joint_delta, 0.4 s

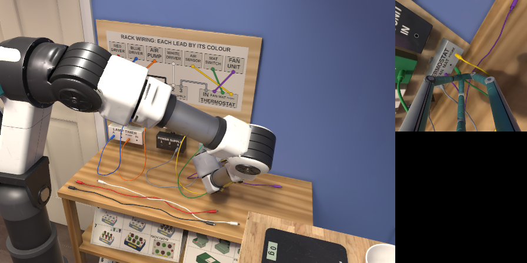R joints 26 65 -79 86 -38 -31 -55, 588 -444 831, 80 -10 -59, -59 7 -81, 0, tips 0 -1 198, 4 4 200, -4 3 200. Torso joints 514. Base. Camera -521 -507 1629, 86 12 -50, 17 -99 4

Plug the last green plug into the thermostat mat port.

R504499500493500511498557t500527487i462477476m537478477 B500500500
